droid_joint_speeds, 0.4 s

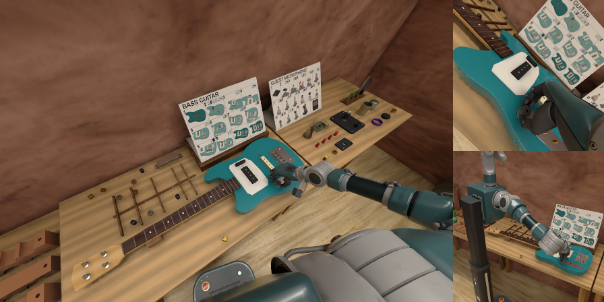R joints -20 73 -18 103 69 -21 -12, 385 -353 76, 1 0 -100, 89 45 1, 25, tips 15 27 125, 24 67 125, 6 67 125, -10 39 64, -21 38 57. Torso joints 856. Base. Head -17 53. Camera 123 -28 769, 58 -18 -80, -30 -95 0

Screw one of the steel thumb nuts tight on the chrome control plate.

[0.24, -0.15, 0.04, -0.30, 1.20, -0.62, -1.91, 0.74, 0.000, 0.000, 0.000, 0.000, 0.000, 0.000, 0.000, 0.000, 0.000, 0.000, 0.003, 0.005, -0.001, 0.003, 0.003, 0.001, 0.000, 0.000, 0.000, 0.00, 0.00]
